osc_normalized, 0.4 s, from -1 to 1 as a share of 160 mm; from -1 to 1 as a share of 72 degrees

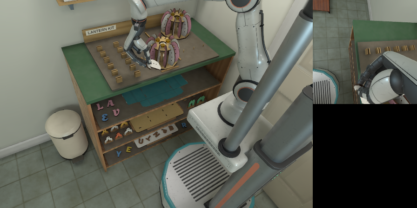R 486 242 1017, -40 -43 -81, 55 59 -59, 0, tips 21 55 176, 34 75 178, 9 77 178, -14 60 79, -31 59 72. Base. Camera -265 678 1699, 54 -37 -75, -50 -86 7

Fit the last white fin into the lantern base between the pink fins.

[0.078, -0.446, 0.159, 0.181, 0.065, -0.307, 1.00, 0.000, 0.000, 0.000, 0.000, 0.000, 0.000, 0.000, 0.000, 0.000, 0.000, 0.000, 0.000, 0.000, 0.000, 0.000, 0.000, 0.000, 0.000]
